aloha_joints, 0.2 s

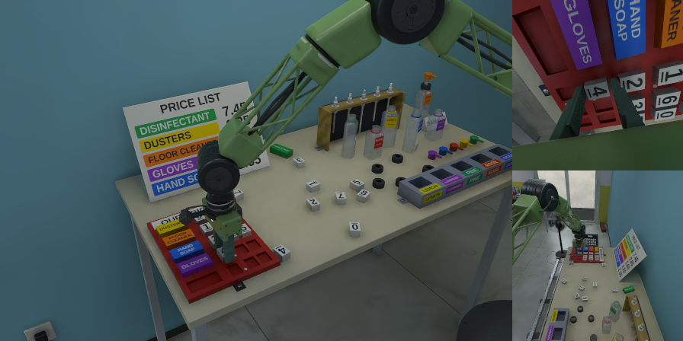R joints -15 57 81 0 42 158, 974 243 839, 0 0 -100, 60 -80 0, 43. Torso joints 676. Base. Camera 787 985 1540, 12 -84 -52, -99 -13 -2
[-0.260, 0.995, 1.414, 0.000, 0.734, 2.756, 0.41, 0.676, 0.000, 0.000, 0.000]

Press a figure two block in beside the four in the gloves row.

[-0.260, 0.995, 1.415, 0.000, 0.733, 2.757, 0.41, 0.676, 0.000, 0.000, 0.000]
